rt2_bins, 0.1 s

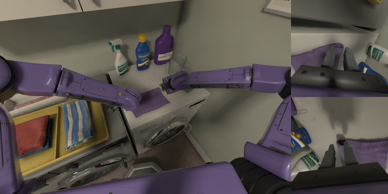R 574 -189 63, 58 18 -80, -76 -23 -60, 26. L 497 54 62, 57 18 -80, 76 24 60, 26. Base. Head -8 52. Camera 124 -10 564, 61 -9 -79, -14 -99 0

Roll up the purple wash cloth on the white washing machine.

0 130 133 129 123 140 128 171 133 124 129 125 141 128 171 128 128 128 128 128
